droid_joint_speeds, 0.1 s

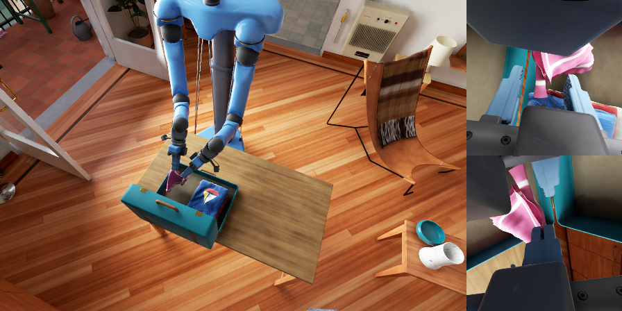R joints -32 33 90 -15 -87 -64, 653 77 241, 61 9 -78, 79 0 62, 2. L joints 4 21 102 32 -87 -95, 649 138 220, 54 -49 -69, -79 0 -62, 50. Torso joints 674. Base. Camera 1097 530 1310, -50 -17 -85, -39 92 4

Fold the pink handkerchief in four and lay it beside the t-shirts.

[0.00, 0.00, 0.00, 0.00, 0.00, 0.00, 1.00, 0.00, -0.05, 0.04, 0.00, 0.01, 0.00, 0.47, 0.000, 0.000, 0.000, 0.00]
